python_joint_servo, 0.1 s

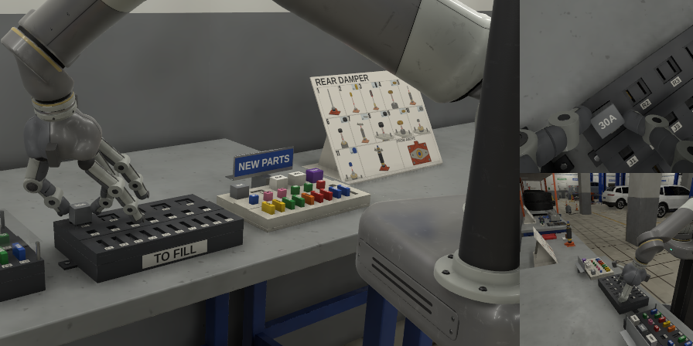R joints -78 56 -46 80 5 61 129, 563 445 941, 30 -18 -94, -34 -94 7, 31, tips 0 -27 175, 30 98 175, 0 27 177, -30 98 175. Torso joints 779. Camera -499 547 1317, 89 -35 -29, -35 -94 4
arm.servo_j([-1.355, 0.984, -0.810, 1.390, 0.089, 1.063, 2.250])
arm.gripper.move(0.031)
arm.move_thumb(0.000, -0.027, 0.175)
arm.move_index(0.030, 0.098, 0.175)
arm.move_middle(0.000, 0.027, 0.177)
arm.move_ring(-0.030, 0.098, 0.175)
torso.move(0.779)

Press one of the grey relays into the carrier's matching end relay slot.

arm.servo_j([-1.347, 1.011, -0.797, 1.388, 0.108, 1.041, 2.259])
arm.gripper.move(0.016)
arm.move_thumb(0.000, 0.008, 0.159)
arm.move_index(0.030, 0.096, 0.175)
arm.move_middle(0.000, -0.026, 0.147)
arm.move_ring(-0.030, 0.095, 0.176)
